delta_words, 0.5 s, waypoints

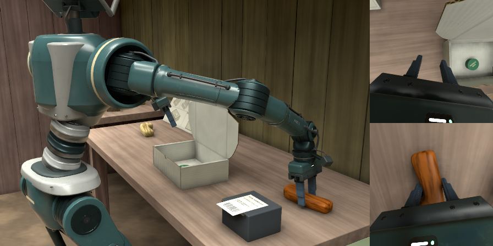R 363 521 1092, 9 99 -9, -74 0 -67, 49. L -56 397 1563, 40 91 7, 15 0 -99, 46. Base. Camera 543, 0 25 97, 100 1 0

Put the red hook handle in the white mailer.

R left 46 up 89 away 7 ccw 15 close 18 B500500500
